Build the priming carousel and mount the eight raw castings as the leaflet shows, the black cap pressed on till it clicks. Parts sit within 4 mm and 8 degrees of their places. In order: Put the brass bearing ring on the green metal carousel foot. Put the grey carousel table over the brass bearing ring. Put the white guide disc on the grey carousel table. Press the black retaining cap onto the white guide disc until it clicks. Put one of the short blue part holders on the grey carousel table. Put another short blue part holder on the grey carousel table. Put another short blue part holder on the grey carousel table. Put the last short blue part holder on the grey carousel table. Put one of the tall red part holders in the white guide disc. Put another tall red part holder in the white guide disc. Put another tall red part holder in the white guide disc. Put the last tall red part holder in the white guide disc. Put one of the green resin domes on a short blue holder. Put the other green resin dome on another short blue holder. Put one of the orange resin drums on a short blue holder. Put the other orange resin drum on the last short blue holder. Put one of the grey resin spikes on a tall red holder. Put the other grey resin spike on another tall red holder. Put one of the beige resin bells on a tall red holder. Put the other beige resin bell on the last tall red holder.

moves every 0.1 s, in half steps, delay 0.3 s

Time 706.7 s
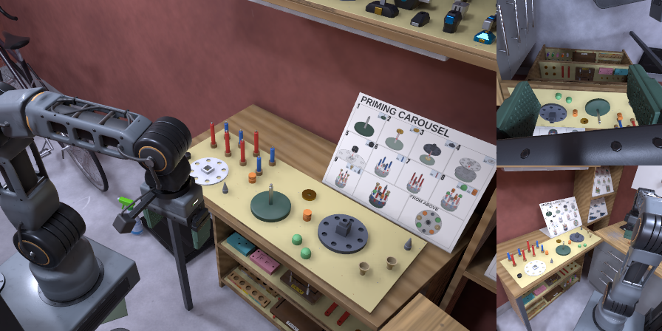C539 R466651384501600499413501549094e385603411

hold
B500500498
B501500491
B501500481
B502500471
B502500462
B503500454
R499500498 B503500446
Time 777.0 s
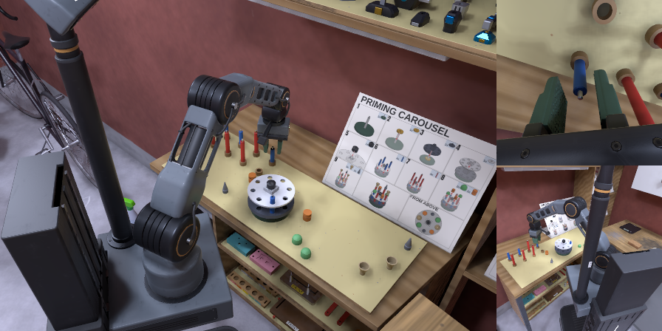C539 R516714527500600500402500519033e479626461

hold
R500500500500500500468
hold
hold
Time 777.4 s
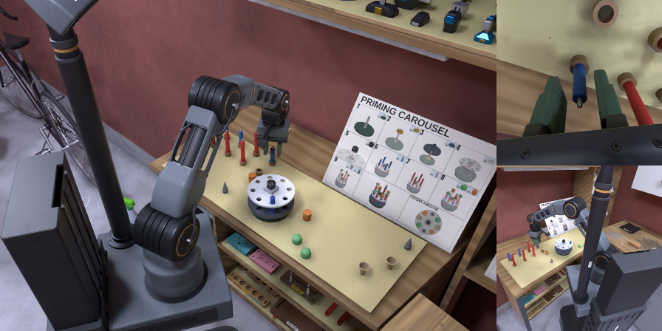C539 R516716527500600500402500519033e479627461

hold
hold
hold
hold
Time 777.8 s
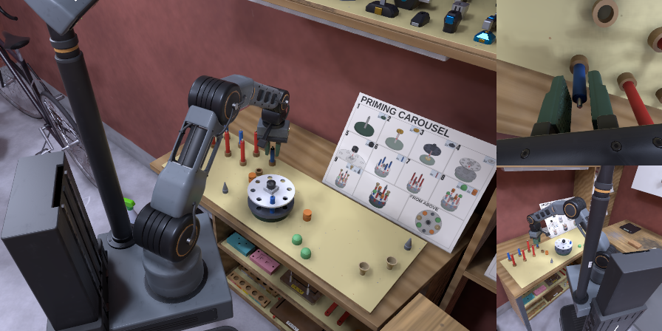C539 R516716527500600500402500519017e479627461

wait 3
R500488500
R502472499
R502454493
R503442485
R506436462500498500500
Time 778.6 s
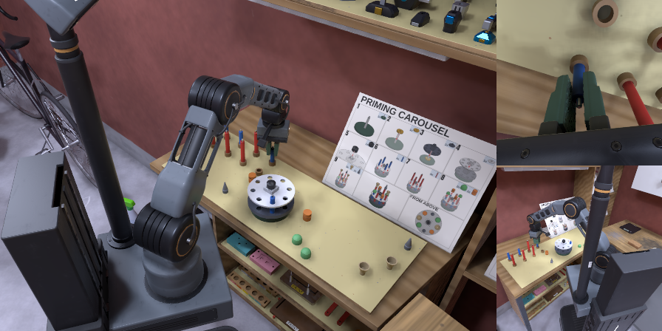C539 R516715527500600500402500519013e479627461

R513438437500496500500
R517452417500494500500
R518466408498494501500
R517478404498494501500
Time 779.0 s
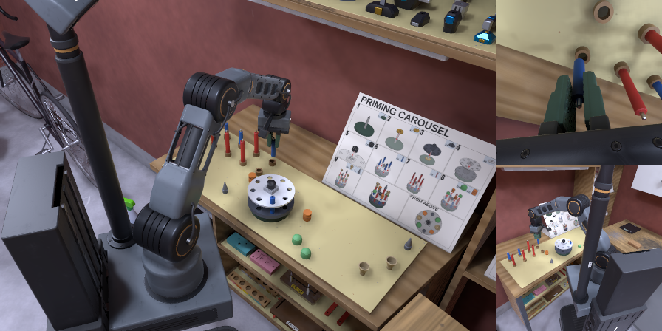C539 R517704523500600501402500518013e477621455

R517482404500494500500
R518484401500494500500
R519484403497494500500
R517490414497494500500
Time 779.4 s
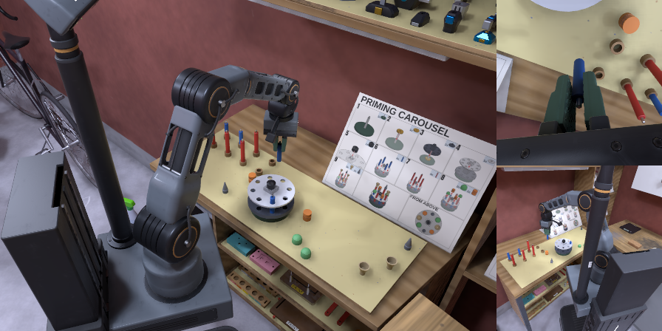C539 R521696505500600501401500514013e474613442

R514496426
R510506447500498500500
R507514467500498500500
R505512484
